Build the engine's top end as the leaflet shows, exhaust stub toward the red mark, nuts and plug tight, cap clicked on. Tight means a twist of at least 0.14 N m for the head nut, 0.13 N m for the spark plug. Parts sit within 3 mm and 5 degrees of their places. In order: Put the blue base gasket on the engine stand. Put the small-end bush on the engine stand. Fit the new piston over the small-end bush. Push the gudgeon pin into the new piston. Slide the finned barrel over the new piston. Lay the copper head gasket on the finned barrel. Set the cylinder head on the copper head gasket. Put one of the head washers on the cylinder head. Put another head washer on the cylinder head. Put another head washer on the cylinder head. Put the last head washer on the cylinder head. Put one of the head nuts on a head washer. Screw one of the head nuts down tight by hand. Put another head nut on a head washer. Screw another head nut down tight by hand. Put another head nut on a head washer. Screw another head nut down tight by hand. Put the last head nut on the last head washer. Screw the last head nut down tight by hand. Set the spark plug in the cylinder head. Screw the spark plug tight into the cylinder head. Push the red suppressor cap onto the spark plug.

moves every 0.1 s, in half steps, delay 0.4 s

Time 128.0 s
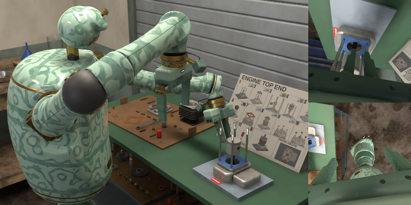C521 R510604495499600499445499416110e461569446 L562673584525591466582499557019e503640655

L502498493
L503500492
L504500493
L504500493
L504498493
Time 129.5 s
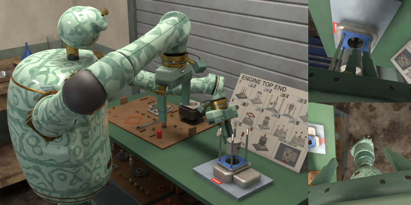C521 R510604495499600499445499416110e461569446 L564673581525591466582499557014e505640652

L491418511
L494410506
L496422504
L497452503
L499482501
hold
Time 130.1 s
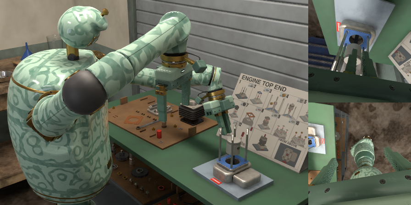C521 R510604496499600499445499416110e461569446 L562660584525591466582499557014e506632656

hold
L498480507500494500503
L497464520501484501500
L491476562504452504500
L484504604507418510500
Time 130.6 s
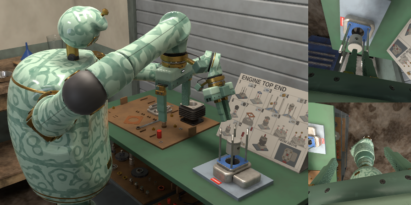C521 R510604495499600499445499416110e461569446 L562652584524591466582499557014e508629656

L481522630507398513500
L478526635505394514500
L475530635503392517500
L473530638500390517500
L473530635498390516500
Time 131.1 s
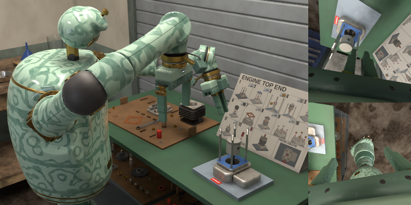C521 R510604495499600499445499416110e461569446 L559649600532593481551500586017e502621668

L470530633497390517500
L470532630493392515500
L470532630490392513500
L470530630489390511500
L471530628489390508500
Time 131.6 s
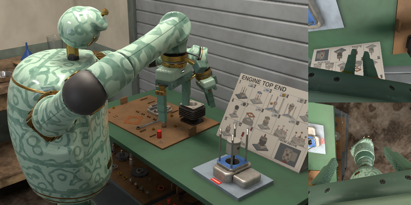C521 R510604495499600499445499416110e461569446 L552656634524597509458502591017e490615682

L473528624487392504500
L473530621486392500500
L476528621486394497500
L477528614487400498500
L485530587490422498500
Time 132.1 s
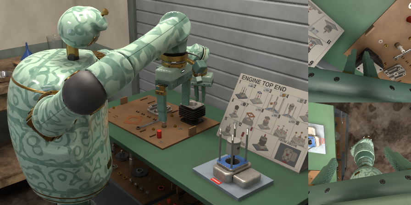C521 R510604495499600499445499416110e461569446 L544665667503599511401501515017e476613692

L491532554494450497500
L497522525499478499500
hold
hold
hold
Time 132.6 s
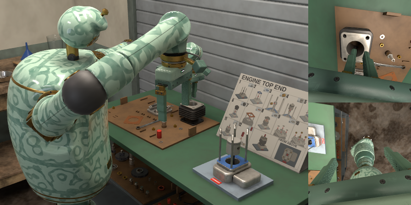C521 R510604496499600499445499416110e461569446 L538674695500600500425500434017e467613697

hold
L503514494
L507528490
L509534492
L504530496
L501518499
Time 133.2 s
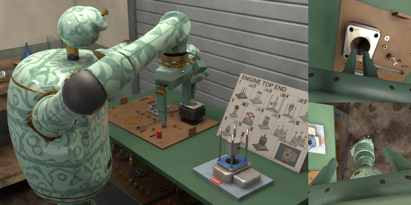C521 R510604495499600499445499416110e461569446 L538675696500600500426500432017e467613696

L500506500
hold
hold
L499500499499502499521
hold
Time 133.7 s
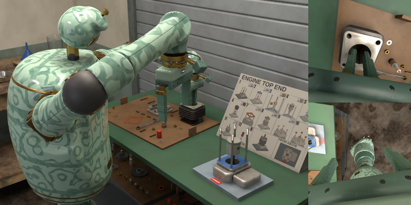C521 R510604496499600499445499416110e461569446 L540682695500600500426500433017e469615696

hold
hold
hold
L500498500
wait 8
L500472497500498500500
L502444487500496500500
L511420456501486499500
L517412420500474497500
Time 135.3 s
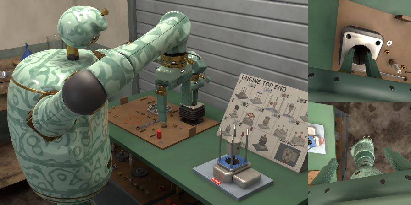C521 R510604495499600499445499416110e461569446 L540682695500600500426500433027e468615696

L524416393500466497500
L526422389500464497500
L527426387499464496500
L524428390499464496500e548478472
L524426387499464496500e556468465
